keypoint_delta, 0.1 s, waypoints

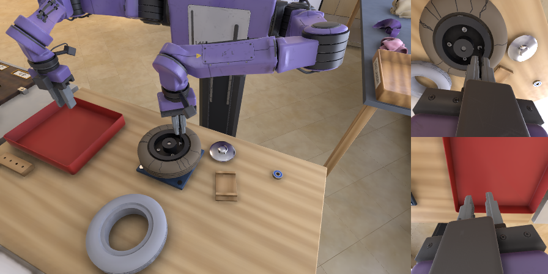R -429 466 573, 0 100 0, -98 0 21, 25. L -68 484 483, 0 100 0, 96 0 27, 8. Base. Camera 637, 1 73 68, 100 -2 0

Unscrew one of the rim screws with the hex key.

R500500500501499501501500501 L495500501489500481512500521 B500500500
